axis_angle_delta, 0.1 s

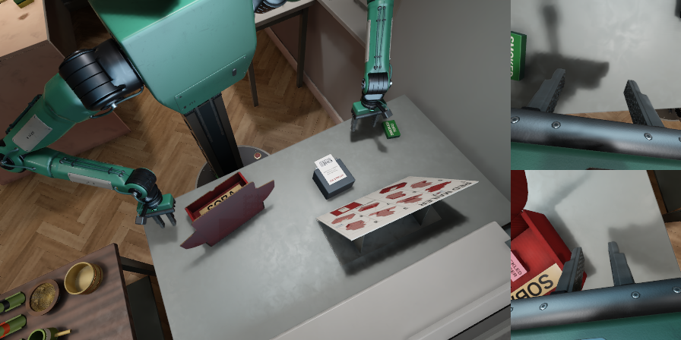R 254 -360 147, 32 -14 -94, -42 -91 0, 31. L 376 475 109, 13 -6 -99, -41 -91 0, 74. Base. Camera 695 -182 1049, -41 19 -89, 58 81 -10

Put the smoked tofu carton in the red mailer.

right position: 0.0 0.0 0.0; rotation: 0.13 -0.99 -0.03 0.1
left position: 0.8 6.3 -0.3; rotation: 0.15 0.21 -0.97 2.1
base: 0.0 0.0 0.0
